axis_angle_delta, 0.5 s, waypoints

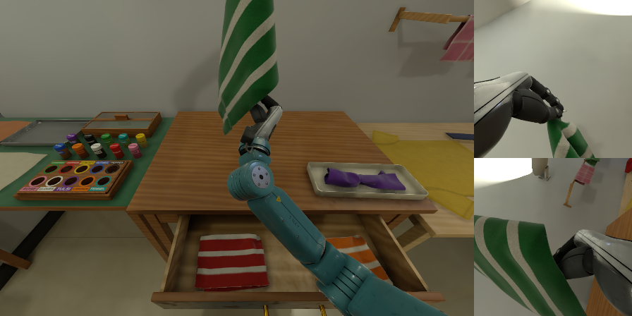R 592 -31 1147, 80 45 41, 49 -87 0, 0, tips 15 42 126, 21 52 126, 6 49 127. L 615 -28 1481, 78 -30 -54, -59 -8 -80, 0, tips 16 -46 124, 23 -52 126, 3 -44 124. Base. Head 0 42. Camera 177 0 1307, 74 0 -67, 0 -100 0

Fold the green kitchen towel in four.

right position: 0.0 0.3 -0.4; rotation: -0.18 0.43 0.89 2.9; thumb: 0.3 3.5 -1.6; index: -0.2 -2.4 -1.1; middle: -0.1 -1.2 -0.7
left position: -0.1 0.5 -1.9; rotation: 0.74 0.50 -0.46 14.8; thumb: 0.3 -2.8 -1.4; index: -0.4 2.1 -1.0; middle: 0.2 0.7 -0.5
